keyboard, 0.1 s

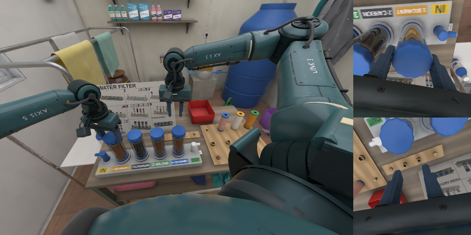R -6 319 380, 0 100 0, -100 0 1, 34. L -260 378 296, 0 100 0, -99 0 17, 57. Base. Head -35 42. Camera 560, 0 67 74, 100 0 0

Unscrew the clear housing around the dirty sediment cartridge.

L> q11 x10
